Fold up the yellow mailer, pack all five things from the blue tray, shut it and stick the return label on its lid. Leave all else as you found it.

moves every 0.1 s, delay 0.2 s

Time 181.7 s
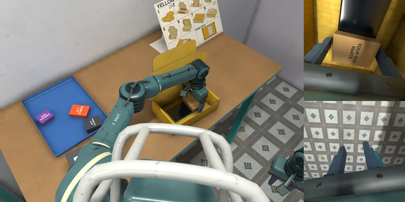C552 R600701316500600500417500556035e629634247 L544716417500600500444500583092e483654374

L468461476500495500500e449479508
L459476469500488499500e440488505
L454487464500481498500
L452493461501478497500
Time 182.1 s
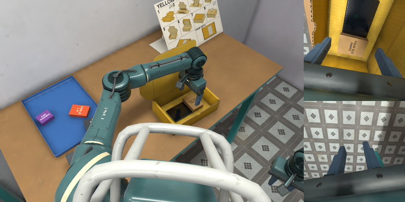C552 R600701316500600500417500556035e629634247 L536696411500600501441499581092e468644378

L452496459501476498500
L451496459501475498500
L450496461502476498500e444499480
L445497471502476499500e445499475
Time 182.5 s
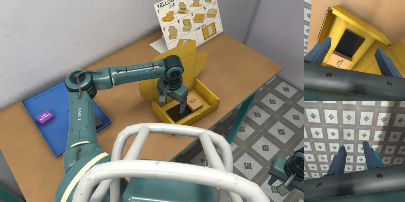C552 R600701316500600500417500556035e629634247 L515692394503600505419499558092e440643375

L440498484502475500500
L438500496502475500500
L437501504503475500500
L436500507503475500500
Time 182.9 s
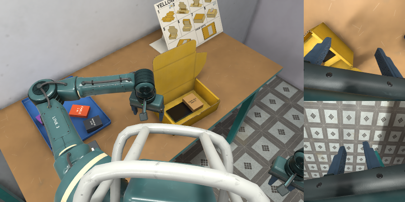C552 R600701316500600500417500556035e629634247 L491691381503599511403500525092e416643364

L436500508503476501500
L436500508503476501500
L437500508503477502500
L445513508503480502500e482507463
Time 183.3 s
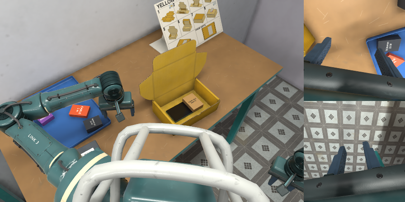C552 R600701316500600500417500556035e629634247 L463691383498599516401500487092e396647345

L456528508502484502500e488506471
L475524506501491501500
L492509502
hold
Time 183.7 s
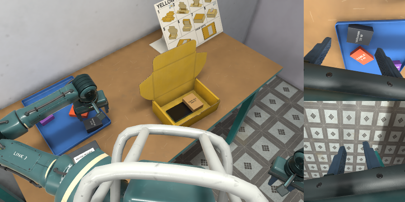C552 R600701316500600500417500556035e629634247 L439697386491598518409500458092e387649328

hold
hold
hold
hold
L501500500
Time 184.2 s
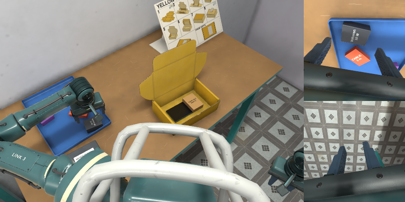C552 R600701316500600500417500556035e629634247 L437700387491598518410500456092e387649326

hold
L501500500
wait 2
L499510500500499500500
L497520501
L497523502
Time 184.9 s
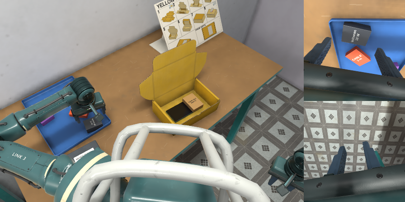C552 R600701316500600500417500556035e629634247 L438700387491598519410500455092e387649327

L498522503
L498518503
L498515503
L499514502
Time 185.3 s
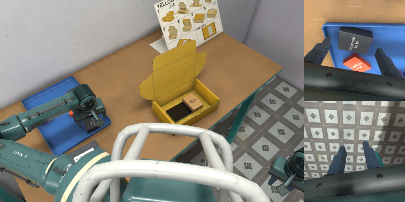C552 R600701316500600500417500556035e629634247 L437710388490598518411500455092e387648327

L499512502
L499507502
hold
hold
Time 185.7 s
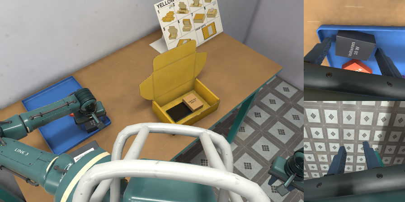C552 R600701316500600500417500556035e629634247 L436716389490598518411500455092e387648328

hold
hold
L500500499500500499469
hold
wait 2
